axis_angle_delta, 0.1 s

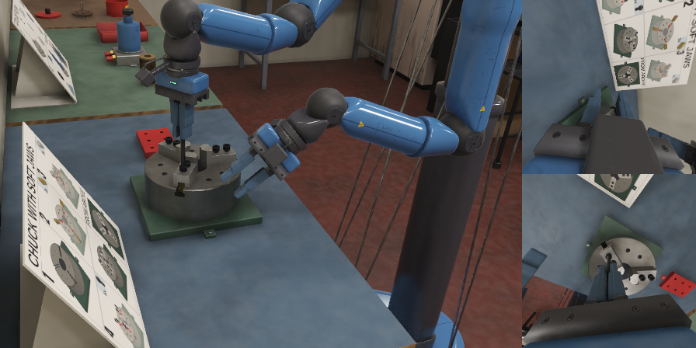R 616 80 219, 0 0 -100, 67 -74 0, 7. L 543 217 166, 77 0 -64, 60 -35 72, 30. Base. Camera 783 1073 685, -28 -83 -49, -96 29 6

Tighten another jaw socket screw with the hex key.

right position: -0.1 0.0 0.5; rotation: 0.00 0.00 1.00 12.0; gripper: 0.0
left position: 0.0 0.0 0.0
base: 0.0 0.0 0.0
